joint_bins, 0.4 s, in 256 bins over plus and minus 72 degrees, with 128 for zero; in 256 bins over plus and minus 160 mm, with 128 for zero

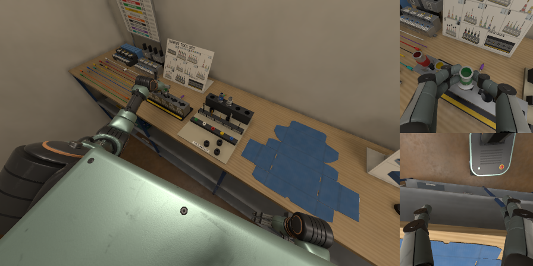R joints -36 10 135 8 -98 -82, 227 -257 47, 1 0 -100, 1 100 0, 126, tips 0 -75 146, 12 74 147, -12 74 147. L joints 24 35 72 28 -48 95, 686 545 178, 74 20 -64, 25 -97 -1, 18, tips 0 18 145, 12 -16 146, -12 -19 147. Torso joints 869. Base. Head 24 57. Camera 118 31 737, 50 23 -84, 41 -91 0

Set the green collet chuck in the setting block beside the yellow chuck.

128 128 128 128 128 128 255 128 128 128 128 128 128 128 128 128 128 126 122 127 134 125 7 128 128 128 128 128 128 128 128 128 128 128 128 128 128 128
